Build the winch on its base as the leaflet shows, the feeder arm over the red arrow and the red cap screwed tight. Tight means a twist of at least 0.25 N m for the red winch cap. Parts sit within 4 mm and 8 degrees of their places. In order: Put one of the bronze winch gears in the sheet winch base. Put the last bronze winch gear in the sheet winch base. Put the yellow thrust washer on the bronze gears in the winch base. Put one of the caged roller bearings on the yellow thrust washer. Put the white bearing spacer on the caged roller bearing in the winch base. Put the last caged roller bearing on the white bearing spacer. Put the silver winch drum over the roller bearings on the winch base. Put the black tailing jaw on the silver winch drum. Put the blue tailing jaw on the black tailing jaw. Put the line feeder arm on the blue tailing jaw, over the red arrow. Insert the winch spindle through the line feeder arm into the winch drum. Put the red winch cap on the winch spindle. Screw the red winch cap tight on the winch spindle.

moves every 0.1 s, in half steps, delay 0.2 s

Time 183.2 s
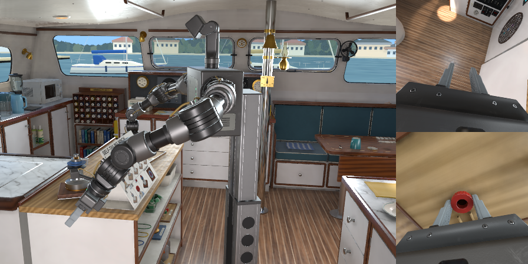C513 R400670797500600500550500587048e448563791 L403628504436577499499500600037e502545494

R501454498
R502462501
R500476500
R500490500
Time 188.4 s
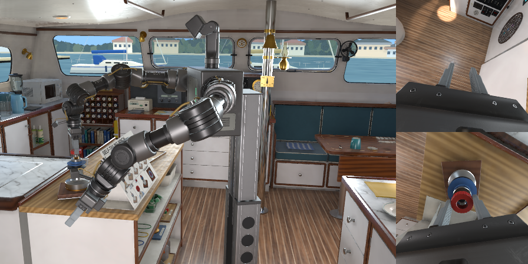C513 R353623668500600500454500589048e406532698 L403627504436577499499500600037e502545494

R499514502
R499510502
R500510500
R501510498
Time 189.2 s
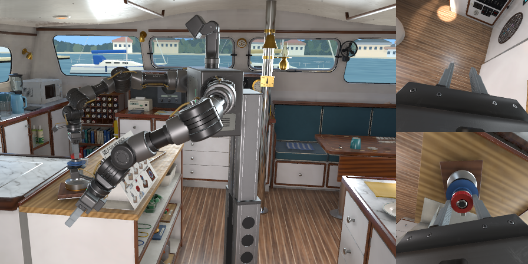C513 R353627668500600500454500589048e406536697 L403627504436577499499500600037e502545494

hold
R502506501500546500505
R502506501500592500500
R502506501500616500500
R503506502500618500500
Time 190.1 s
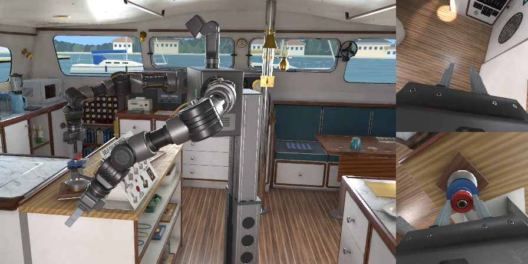C513 R353627669499600500544500590048e406541697 L403628504436577499499500600037e502545494

R504506500500616500500e496500507
R505506499498618499500
R505506499499618497500e501502498
R505506499499620497500
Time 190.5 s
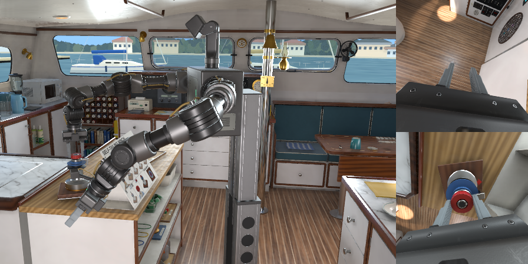C513 R353627669499600500596500529048e406541697 L403627504436577499499500600037e502544494

R505506499501618498500e501500498
R505506499501618498500
R505506496498618499500e499502502
R505506496498620499500e499498502
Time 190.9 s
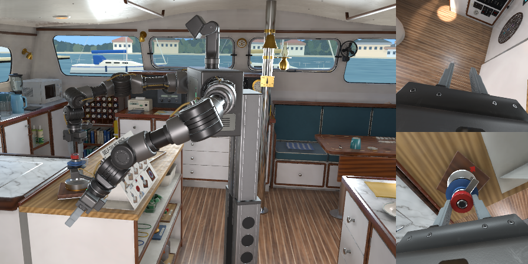C513 R354627669500600500586500448048e405542697 L403628504436577499499500600037e502545494

R505506496498618499500
R503506495498610499500e500510496 L503502499
R503506495498572499500
hold
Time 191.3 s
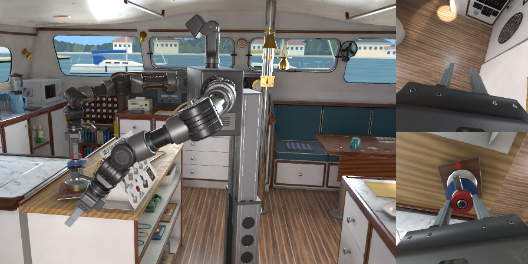C513 R354628669499600500519500402048e406542697 L403628504436577499499500600037e502544494

hold
hold
R503506495499500497514
hold
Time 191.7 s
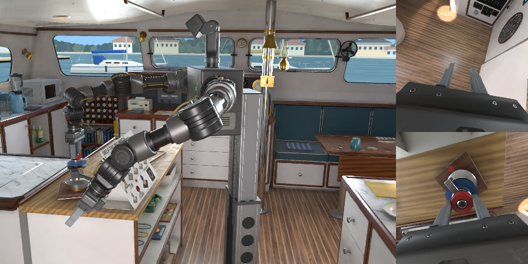C513 R354628669499600500488500401048e406542697 L403627504436577499499500600037e502544494

hold
R500500500 L498500499
R501498503500478500500
R500498504499434502500
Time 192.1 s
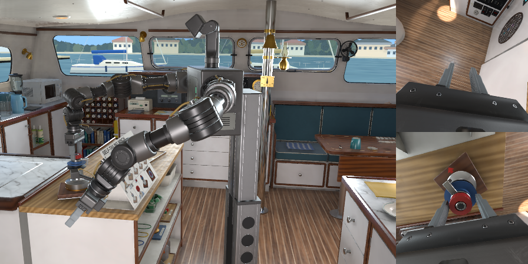C513 R354628668500600500488500401062e406543695 L403628504436577499499500600037e502544494

R500500504500402500500
R501500503500388500500e499474509
R502500501500388500500
R501498503500388500500
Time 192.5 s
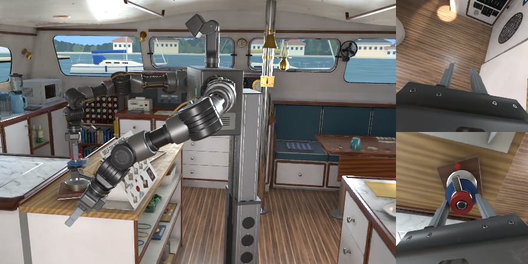C513 R354628668500600500537500407062e406541697 L403627504436577499499500600037e502544494

R499498502500386500500e500492500
R499500502500388500500
R500500500498388499500e503504499
R499500502500386500500e500506500
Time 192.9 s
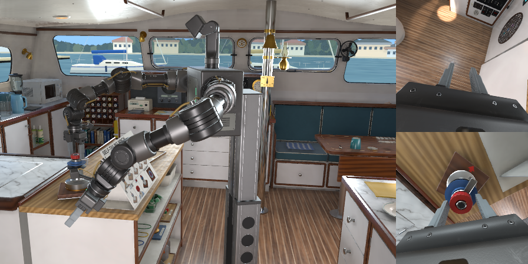C513 R354628668500600500592500462062e405537698 L403627504436577499499500600037e502544494

R499502502500386500500
R500500500500388500500e501500498
R498498499500388500500e500502496
R500500500500388500500e499506497
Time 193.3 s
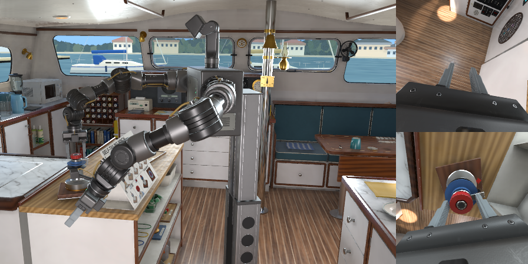C513 R354628669500600500591499540062e405537698 L403627504436577499499500600037e502544494

R500500500500388500500
R500500500500388500500e498500499
R498500499500388500500e499502497
R500500500500388500500e500504500
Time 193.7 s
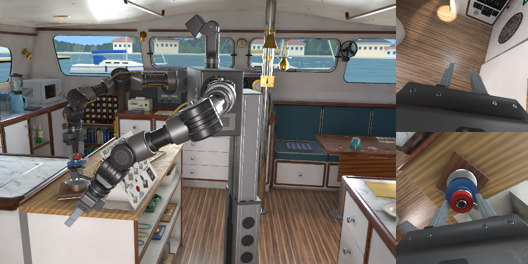C513 R354628669500600500535499594062e406537697 L403627504436577499499500600037e502544494

R501500498500388500500e498502499
R500498500500388500500e500498500
R502502501500388500500e501500503
R500500500498386499500e499500502
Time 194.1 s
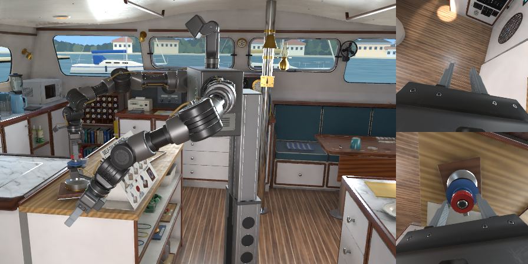C513 R354628668500600501457499590062e406537697 L403627504436577499499500600037e502544494

R500498500498388499500e499500502
R500500500500386500500
R500500500500388500500e498498499
R502500501500388500500
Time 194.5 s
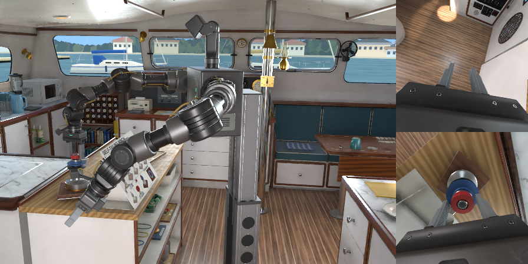C513 R354628668500600500405500531062e406537697 L403627504436577499499500600037e502544494

R502500501498412499495e500496504
R499498502500454500500
R500500500500488500500
R500500500500500500495
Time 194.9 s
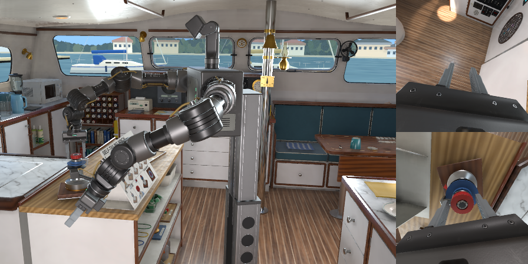C513 R354628668500600500407500464061e406536697 L403627504436577499499500600037e502545494

hold
R502500501500500500495
hold
R502500501500500500495
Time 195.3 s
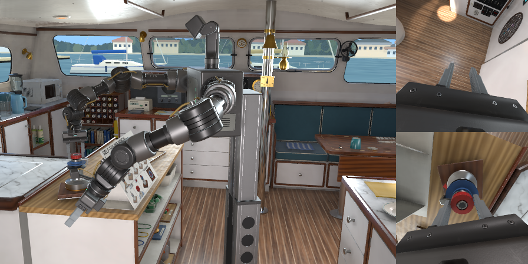C513 R354628668500600500407500462048e406536697 L403627504436577499499500600037e502545494

hold
R502500501500500500495 L502500501
R502500501500526500500
R500500500500570500500
R502500501500604500500
R502500501500616500500
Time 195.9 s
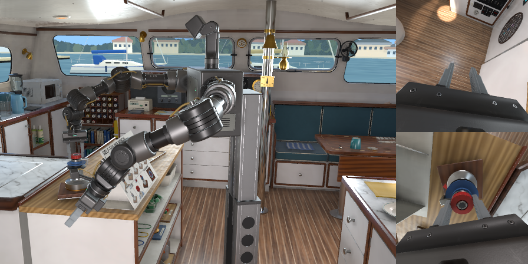C513 R354628668500600500405500468048e405536697 L403628504436577499499500600037e502545494

R502500501500618500500
R503500502500616500500
R503500502500618500500e499514497 L502498501
R503500502500618500500e500504500
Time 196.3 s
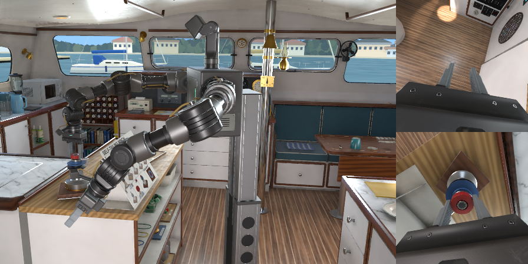C513 R353628668500600500410500543048e406541697 L403628504436577499499500600037e502545494

R504500500500618500500e500500500
R504500500500618500500e500500500
R504500500501618498500e502498497
R505500499501618498500
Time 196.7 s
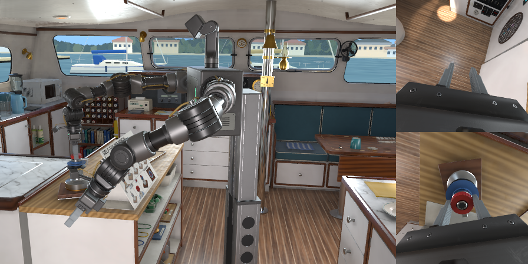C513 R353628668500600500472500596048e406542696 L403628504436577499499500600037e502544494

R505500499500616500500e500502500
R505500499500618500500e499498502
R505500496501618498500e501494494 L503500499
R505500496501618498500 Le505506499
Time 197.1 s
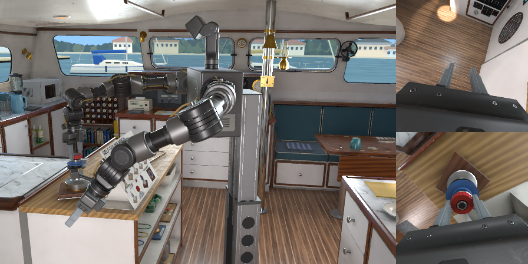C513 R353628669500600500552500585048e406543696 L403627504436577499499500600037e502544494

R503500495500616500500e500502496
R503500495500618500500e501498498
R503500495498618499500e500500500
R503500495498618499500e500504500
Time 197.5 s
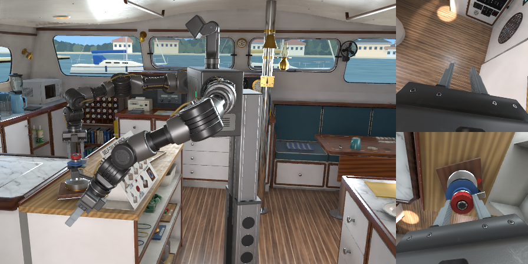C513 R353629669500600500598500519048e406542696 L403627504435576499499500600037e502544494

R501500494500618500500e502498497
R501500494500616500500e502498497
R500500496500618500500e501500498
R500500496500618500500
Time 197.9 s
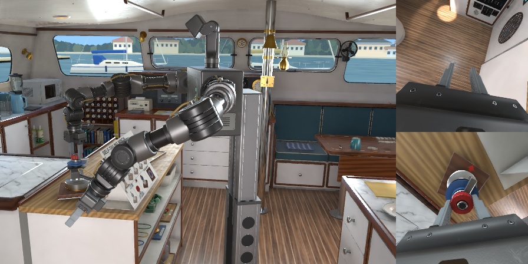C513 R354629669500600501579500439048e406542696 L403628504436577499499500600037e502544494

R500500496499618502500e498504503
R499500497499618502500 L497498501
R499500497500594500500e502502497
R498500499500548500500
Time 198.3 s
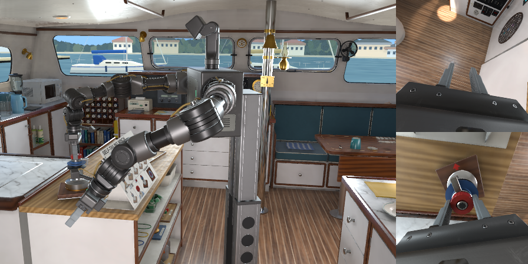C513 R354629669500600500508500400048e406543696 L403627504436577499499500600037e502545494

hold
hold
hold
R498500499500500500514
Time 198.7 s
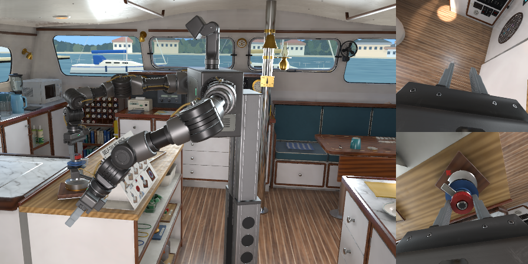C513 R354629668500600500466500406047e406544696 L403627504436577499499500600037e502545494

hold
hold
hold
R502498501499474502500
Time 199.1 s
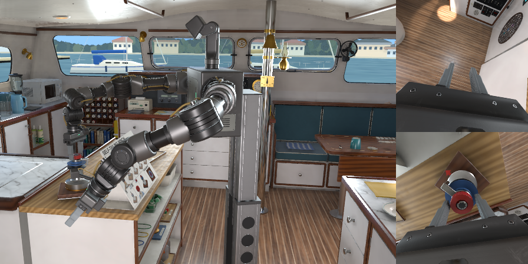C513 R354629668501600500466500406061e406544695 L403627504436577499499500600037e502545494

R502498501499430502500
R501498503500398500500
R500500500500384500500
R498500499500382500500
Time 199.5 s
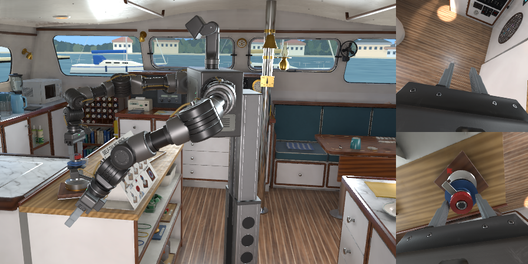C513 R354628668500600500487500401061e405542697 L403627504436577499499500600037e502545494

R500500500500382500500
R502500501500384500500
R502498501500384500500e500490500
R501500503500382500500e501502498
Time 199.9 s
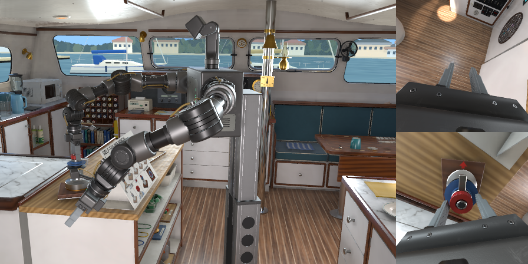C513 R354629668500600500565500424061e405539697 L403628504436577499499500600037e502545494

R500500500500382500500
R500502500500384500500e498502499
R500500500500382500500e500504500
R499500502500382500500e498506499
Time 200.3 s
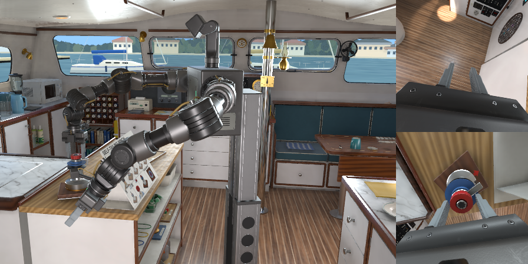C513 R354629669500600500600500497061e405537697 L403627504436577499499500600037e502544494

R500498500500384500500e499500497
R502500501500384500500
R502500501500382500500e502498501
R500500500500382500500e501502498
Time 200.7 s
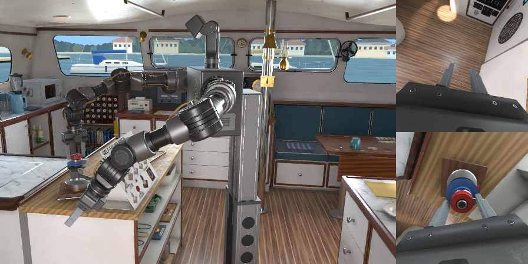C513 R354629668500600500570500572061e406538697 L403627504436577499499500600037e502544494

R500500500500384500500e500504500
R500500500500382500500e500498500
R500500500500382500500e500504500
R500498500498382499500e500502500
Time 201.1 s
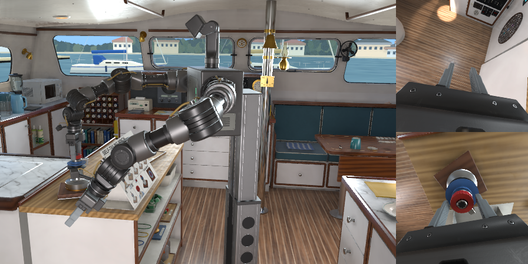C513 R354629668500600501494499600061e406537697 L403627504436577499499500600037e502544494

R500500500498384499500e499500502
R500500500500384500500e499496502
R500500500499382502500e499498502 L500500500
R500498500500382500500e498498499
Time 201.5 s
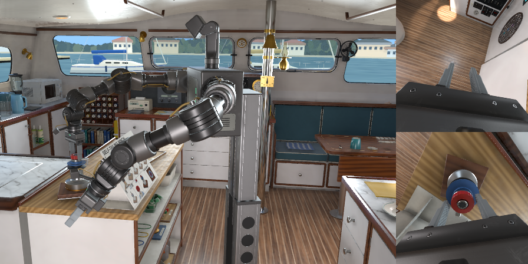C513 R354629668500600500422500562061e406537697 L403628504436577499499500600037e502545494

R499500502500384500500
R502504501500408500495e499496502
R500496500500452500500
R502500501
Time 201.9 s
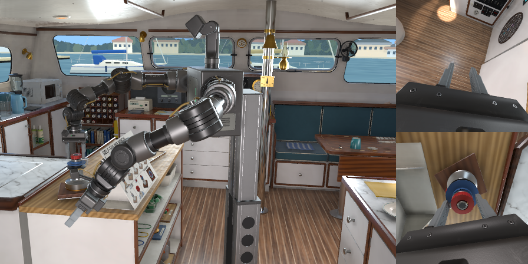C513 R354629668500600500401500484061e406537697 L403628504436577499499500600037e502545494

R502500501500498500495
hold
R500500500500500500495
hold
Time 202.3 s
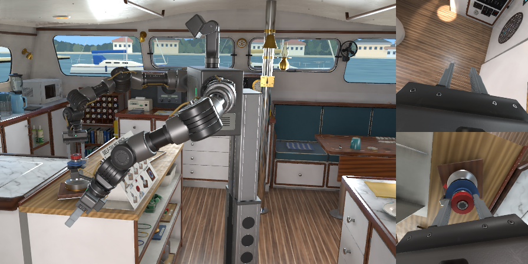C513 R354629668500600500407500463051e406536697 L403628504436577499499500600037e502544494

R502500501500502500495
hold
R502500501500500500495
R502500501500524500500
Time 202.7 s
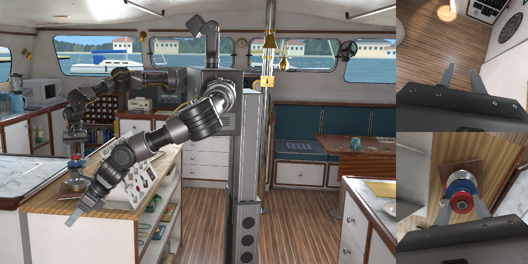C513 R354629668500600500407500463049e406536697 L403628504436577499499500600037e502544494

R500500500500570500500
R502500501500604500500
R502500501500616500500
R502500501500618500500
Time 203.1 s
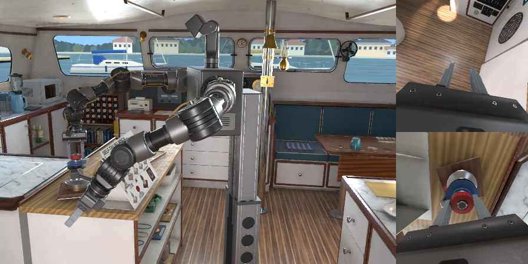C513 R354629668500600500401500483049e405537697 L403628504436577499499500600037e502544494

R502500501500618500500
R503500502500618500500e501512498
R504500500500618500500e501500503
R504500500500618500500e501500503
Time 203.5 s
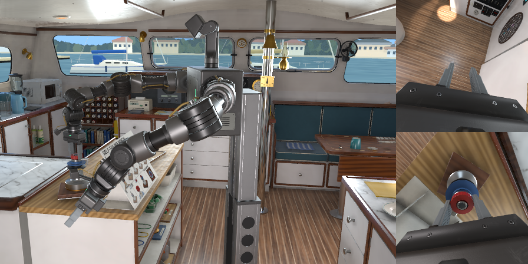C513 R353629668500600500421500561049e406542696 L403628504436577499499500600037e502544494

R504500500500618500500e500502500
R504500500500618500500e500504500
R505500499500616500500e499500502
R505500499500618500500e499500502
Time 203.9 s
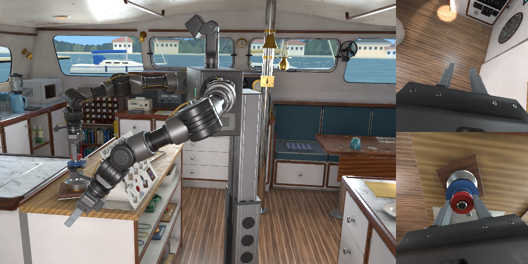C513 R353629669500600500493500600049e406543696 L403628504436577499499500600037e502544494

R504500498500616500500e501498498
R504500498500616500500e501500498
R505500496500616500500e501502498 L503500499
R503500495500618500500e502500497
